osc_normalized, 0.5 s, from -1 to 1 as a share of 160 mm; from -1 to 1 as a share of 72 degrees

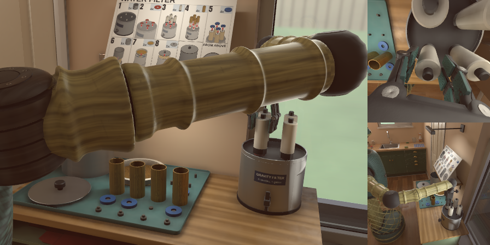R 872 -424 277, 0 0 -100, -17 -99 0, 52. Base. Camera -293 -593 631, 89 33 -30, 36 -93 3

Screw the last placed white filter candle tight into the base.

[-0.003, 0.001, -0.001, 0.001, 0.000, 0.225, 0.32, 0.000, 0.000, 0.000]
